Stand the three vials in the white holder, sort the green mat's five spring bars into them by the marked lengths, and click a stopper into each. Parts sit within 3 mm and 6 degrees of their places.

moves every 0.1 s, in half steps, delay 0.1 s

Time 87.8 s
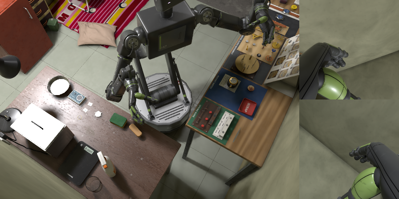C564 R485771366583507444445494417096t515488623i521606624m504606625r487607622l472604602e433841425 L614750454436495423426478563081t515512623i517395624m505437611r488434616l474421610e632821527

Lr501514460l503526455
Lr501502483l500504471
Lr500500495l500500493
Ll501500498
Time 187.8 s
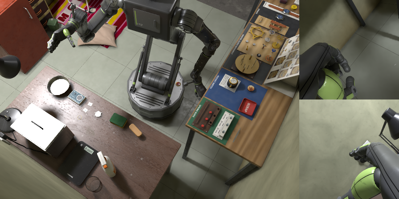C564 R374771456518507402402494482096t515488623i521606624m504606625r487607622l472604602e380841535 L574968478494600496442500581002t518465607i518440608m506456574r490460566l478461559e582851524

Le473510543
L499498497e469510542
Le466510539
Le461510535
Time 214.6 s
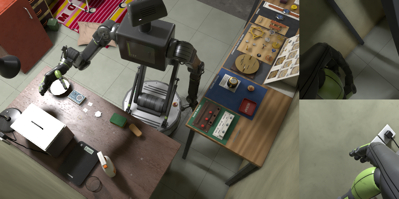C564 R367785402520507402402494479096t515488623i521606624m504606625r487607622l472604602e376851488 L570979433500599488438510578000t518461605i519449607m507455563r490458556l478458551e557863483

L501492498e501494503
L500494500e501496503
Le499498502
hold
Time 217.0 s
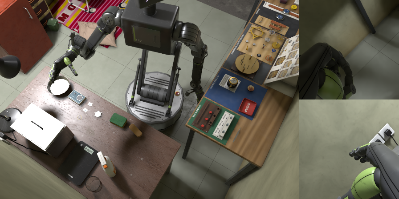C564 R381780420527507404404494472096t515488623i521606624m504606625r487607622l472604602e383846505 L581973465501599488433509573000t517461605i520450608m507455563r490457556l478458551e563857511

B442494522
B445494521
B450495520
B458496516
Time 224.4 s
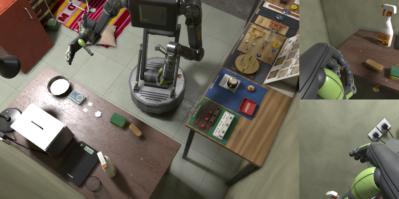C564 R396780446537507407407494463096t515488623i521606624m504606625r487607622l472604602e391846534 L495836438446579470480522595000t518461606i520450608m507455563r490457556l478458551e559860507

Le543480473
Le560468457
Le562462454
Le559458454
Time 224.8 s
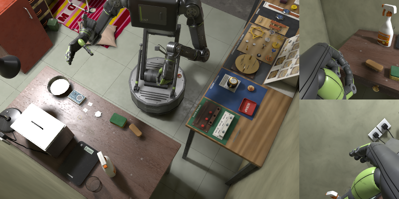C564 R396780446537507407407494463096t515488623i521606624m504606625r487607622l472604602e391846534 L495836438446579470479522595000t518461606i520450608m507455563r490457556l478458551e566857502

L501498503e556454455
Le546456460
hold
hold
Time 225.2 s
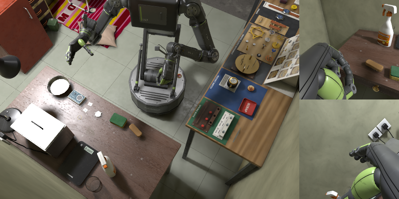C564 R397780446537507407407494463096t515488623i521606624m504606625r487607622l472604602e391846534 L495836438446579470479522595000t518461606i520450608m507455563r490457556l478458551e578847493

hold
hold
B503500505
B509502516
B516503530
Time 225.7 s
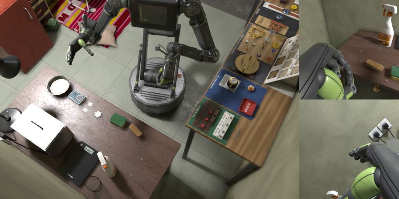C564 R397779445537507408408494462096t515488623i521606624m504606625r487607622l472604602e391846533 L496836438447579469478522595000t518461606i520450608m507455563r490457556l478458551e578847493

L503502495 B523505543
B529506554
B534507563
B537508570
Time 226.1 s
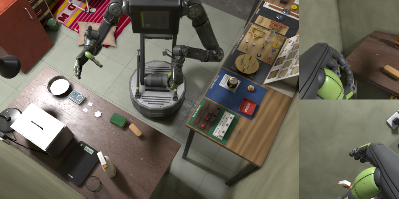C564 R413780422550507414414494450096t515488623i521606624m504606625r487607622l472604602e394846512 L512836428451579462466522591000t518461606i520450608m507455563r490457556l478458551e585847494

B538509574
B540510576
B539509575
B537508571
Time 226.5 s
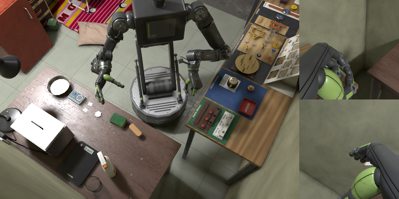C564 R450780386570507428429494430096t515488623i521606624m504606625r487607622l472604602e411846465 L544837416462579452444522580000t518461606i520450608m507455563r490457556l478458551e600847500

B534508565
B530507556
B524505545
B517503533
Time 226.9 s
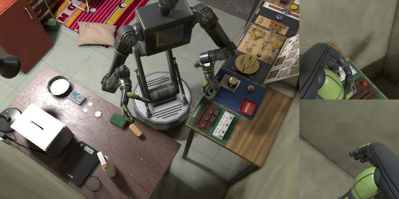C564 R478780369580507440441494420096t515488623i521606624m504606625r487607622l472604602e424846443 L566837414470579446432522570000t518461606i520450608m507455563r490457556l478458551e607847504

B510502520
hold
hold
hold
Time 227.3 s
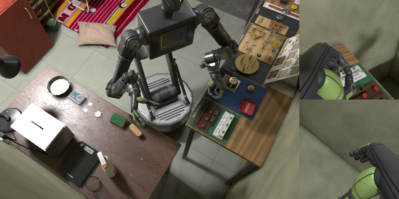C564 R487780365583507444445494417096t515488623i521606624m504606625r487607622l472604602e432846434 L572836414473579445429522567000t518461606i520450608m507455563r490457556l478458551e610847507

hold
hold
hold
hold
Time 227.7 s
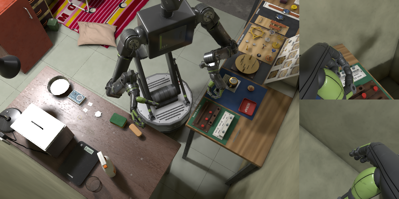C564 R486780365583507444445494417096t515488623i521606624m504606625r487607622l472604602e432846434 L572837414473579445429522567000t518461606i520450608m507455563r490457556l478458551e609847506

hold
hold
E488499
E461495
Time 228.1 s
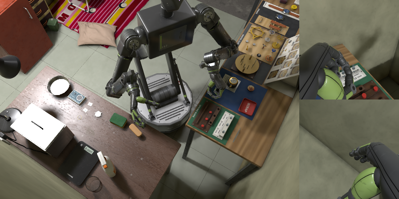C564 R486780365583507444445494417096t515488623i521606624m504606625r487607622l472604602e432846434 L572836414473579445429522567000t518461606i520450608m507455563r490457556l478458551e609847506

E429490
R501498502 E404487
E397486
E412488
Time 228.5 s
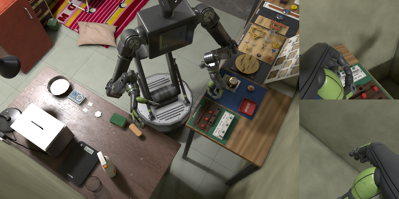C564 R487780365583507444445494417096t515488623i521606624m504606625r487607622l472604602e432846434 L572837414473579445429522567000t518461606i520450608m507455563r490457556l478458551e609847506

E443492
hold
hold
hold
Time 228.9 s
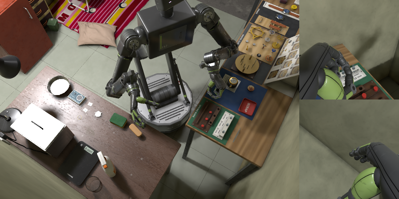C564 R487780365583507444445494417096t515488623i521606624m504606625r487607622l472604602e432846434 L572837414473579445429522567000t518461606i520450608m507455563r490457556l478458551e609847506

hold
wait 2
L512508496498506506500
L523520492498512513500
L535530488496516519500
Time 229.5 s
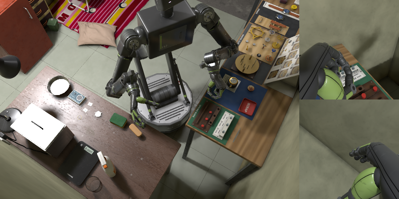C564 R486780365583507444445494417096t515488623i521606624m504606625r487607622l472604602e432846434 L573837413471578445430521568000t518461606i520450608m507455563r490457556l478458551e610846508

L542534485493520524500
L545538485493522527500
L544540482493524527500
L543540481493524527500
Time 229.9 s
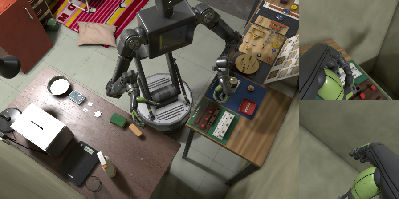C564 R487780365583507444445494417096t515488623i521606624m504606625r487607622l472604602e432846434 L580844410451570448437513577000t518461606i520450608m507455563r490457556l478458551e617841520

L541538483493522527500
L535530488494518523500e542446500
L531524490496516519500e537448492
L529522491496514517500t502494496i500504498
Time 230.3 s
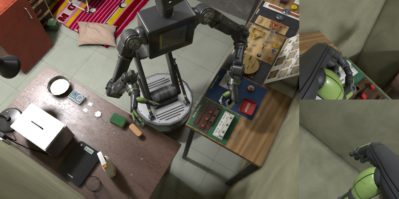C564 R487780365583507444445494417096t515488623i521606624m504606625r487607622l472604602e432846434 L588852406431556455448506586000t518461606i520450608m507455563r490457556l478458551e626832524

L530524489497510515500
L528524488497510515500
L525522486496514517500
L524524487495516518500
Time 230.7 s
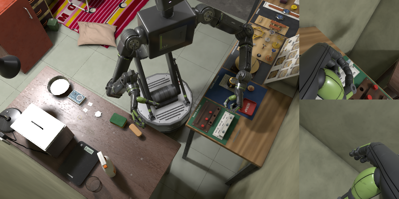C564 R487780365583507444445494417096t515488623i521606624m504606625r487607622l472604602e432846434 L595857403420545461457502590000t518461606i519450608m507455563r490457556l478458551e626831519

L526528487495516518500
L525530486496514517500
L519528487496510512500
L514530488497506508500
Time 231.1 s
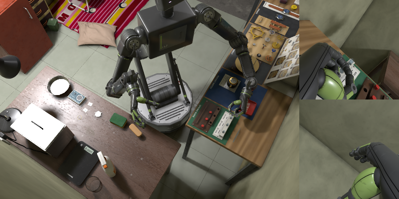C564 R487780365583507444445494417096t515488623i521606624m504606625r487607622l472604602e432846434 L601863400411533468467500594000t519461606i519450608m507455563r490457556l478458551e618840510

L511528488499504504500
L509522491500504503500
L505510496
hold
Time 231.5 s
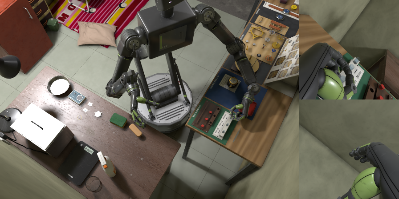C564 R487780365583507444445494417096t515488623i521606624m504606625r487607622l472604602e432846434 L603869398409529471470500595000t519461606i519450608m507455563r490457556l478458551e615841504

hold
hold
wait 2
L497496500
hold
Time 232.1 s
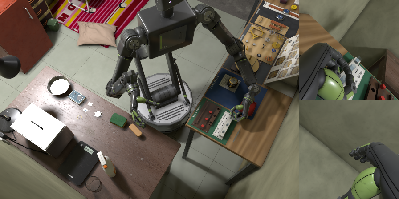C564 R487780365583507444445494417096t515488623i521606624m504606625r487607622l472604602e432846434 L603869398409530471470500595000t519461606i519450608m507455563r490457556l478458551e615841505

hold
hold
L504500505497498500500
L508504506496496502500
L507504505
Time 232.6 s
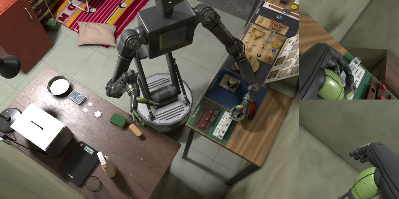C564 R487780365583507444445494417096t515488623i521606624m504606625r487607622l472604602e432846434 L604869398409529469468501595000t519461606i519450608m507455563r490457556l478458551e615842505

Lt500495497i500503498
L499496502498500499500t500498499i500501499
Lt500501500i500499500
Lt500504500i499497500
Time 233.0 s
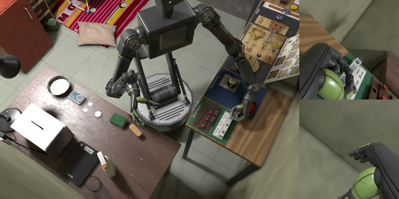C564 R487780365583507444445494417096t515488623i521606624m504606625r487607622l472604602e432846434 L604869398409528469468502595000t518461606i519449608m507455563r490457556l478458551e614842505

Lt500506500i499495500
Lt500507501i499490501m500502503r500501502l501502502
Lt499503500i499492500m500503505r500502506l501503503
Lt499501500m500501509r500501504l500501504
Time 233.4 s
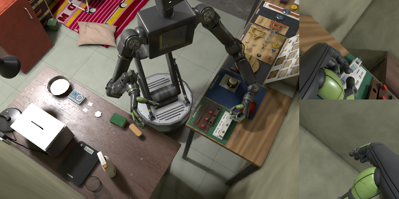C564 R487780365583507444445494417096t515488623i521606624m504606625r487607622l472604602e432846434 L604869398409528469468502595004t518468606i518441608m507457566r490459558l479460553e614842505

Lm500500506r500501503l500501503
Lm499499506r500500502
Lm500500502l500500502
Lm500500502r500500502l501500502
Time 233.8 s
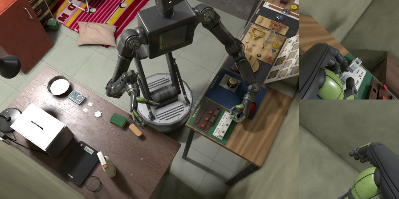C564 R487780365583507444445494417096t515488623i521606624m504606625r487607622l472604602e432846434 L604869398409528469468502595005t517468606i518439608m506457573r490459562l478461556e614842505

Lm500499501r500500502
Lr500500502l501500502
Lr500500502
L499494502t500498500r500501502l500500502
L495478504499502494500i500502499l500500501
L488466506499504487500i500502500l500500501
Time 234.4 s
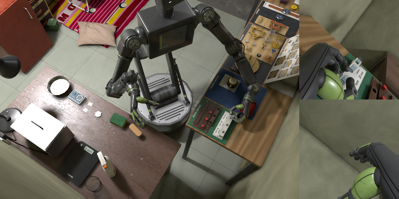C564 R487780365583507444445494417096t515488623i521606624m504606625r487607622l472604602e432846434 L604869398409529469468502595004t517467606i518439608m506456574r490460565l479461559e615842506

L484466509499506477500i500502499
L483476507499508470500t501497499i501504499m500500497r500499498l500500498
L483482507500510466500t500501500i500501500m500500501r500499500l501500500
L483488507498512464500t500498499i500502499m500500499r500500499l500500499e528468505
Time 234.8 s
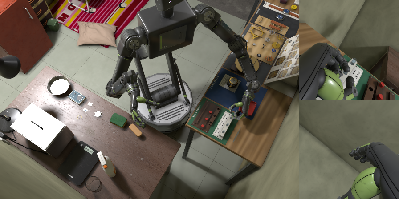C564 R487780365583507444445494417096t515488623i521606624m504606625r487607622l472604602e432846434 L601863400415545473474507596001t518465605i519442607m506456572r490460565l478461559e621837509

L483488507498512464500t500501500i500500501m500500502r500500501l500500501e527468504
L480488508498510464500t500498499i500502499m500500499r500500499l500500499
L480488508498510464500t500502501i500499501m500500501r500500501l500500501
L480488508499510463500t500500501
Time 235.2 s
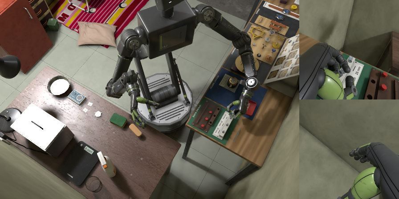C564 R487780365583507444445494417096t515488623i521606624m504606625r487607622l472604602e432846434 L597862401428566479484514598000t518464605i519443607m506457573r490460565l478461559e626830510

L481488506501510464500
L478488507500512466500
L480490508500512466500
L477490508498512464500
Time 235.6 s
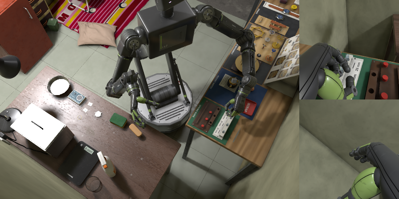C564 R487780365583507444445494417096t515488623i521606624m504606625r487607622l472604602e432846434 L594861402444581484495516599001t518465606i519441608m506457574r490460566l478461560e628826509

L477490508498510464500
L480490508500510466500
L484492506500508473500
L488494504499506480500
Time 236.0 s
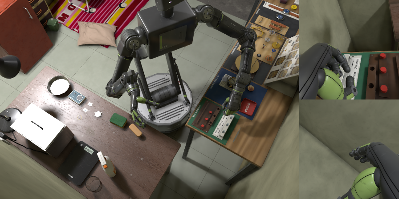C564 R487780365583507444445494417096t515488623i521606624m504606625r487607622l472604602e432846434 L590860404465593487507517598001t518465606i519441608m506456574r490460566l478461560e630823507

L493496503498504489500
L498496503
L499498504500500500500
hold
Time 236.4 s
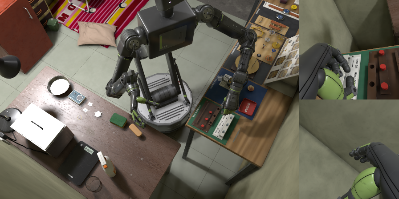C564 R487780365583507444445494417096t515488623i521606624m504606625r487607622l472604602e432846434 L589860404474596487511516598001t518465606i519441608m506456574r490460566l478461560e630822506

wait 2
Lt500504505i499495506
Lt500514514i497481516
Lt501530518i496464517
Lt499539513i498463510
